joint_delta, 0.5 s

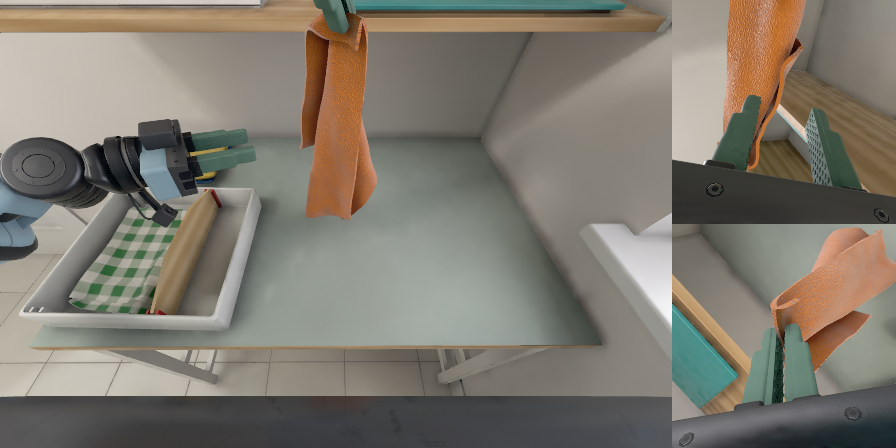R joints 154 -1 -88 72 90 -112 14, 525 -3 1206, 44 -33 -83, -66 50 -55, 4. L joints 97 67 -71 121 136 -15 -55, 517 136 1055, 43 -90 -10, 90 43 0, 37. Torso joints 382. Base. Head 0 52. Camera 198 0 1278, 61 0 -79, 0 -100 0

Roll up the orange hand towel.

R519455450411552475564496 L577479405504433567576500 B500500500
